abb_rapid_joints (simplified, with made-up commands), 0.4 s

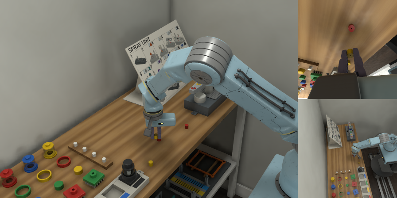R joints -39 46 -42 104 28 54 13, 566 95 58, 1 0 -100, -78 -62 -1, 13. Torso joints 481. Base. Camera -19 835 807, 53 -66 -53, -79 -61 -4
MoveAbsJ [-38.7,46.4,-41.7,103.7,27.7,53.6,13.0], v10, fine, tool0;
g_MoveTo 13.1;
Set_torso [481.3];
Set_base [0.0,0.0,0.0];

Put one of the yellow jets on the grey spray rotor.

MoveAbsJ [-32.7,40.5,-45.6,103.7,20.5,59.8,5.8], v300, fine, tool0;
g_MoveTo 0.0;
Set_base [0.0,-0.1,0.0];
